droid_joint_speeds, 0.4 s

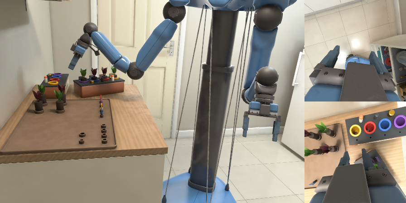R joints 74 25 111 9 -109 -15, 259 -720 181, 27 -38 -88, -81 -59 1, 41. L joints 10 -10 136 0 -104 0, 410 273 77, 37 7 -93, 17 -98 -1, 94. Torso joints 687. Base. Camera 1378 248 495, -87 -37 -33, -41 91 5

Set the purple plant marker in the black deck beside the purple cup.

[-0.32, -0.49, 0.62, -0.16, -0.07, 0.25, 0.57, 0.00, 0.00, 0.00, 0.00, 0.00, 0.00, 0.00, 0.000, 0.000, 0.000, 0.000]
